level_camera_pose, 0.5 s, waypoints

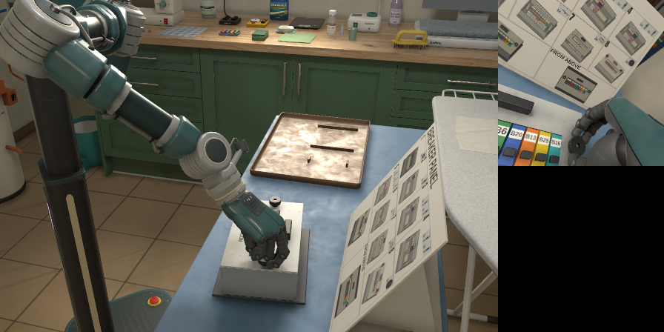R 22 599 739, 0 100 1, 90 0 -44, 18, tips 14 31 124, 24 65 125, 6 64 125, -10 40 66, -21 39 59. Base. Camera 695, 0 48 88, 100 1 0
R505650435500600501590500456018t500500500i500500500m500500500r500500500l500500500 B500500500

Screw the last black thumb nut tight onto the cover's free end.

R506650435500600501497501400002t504526489i498486495m499485493r500500496l501501496
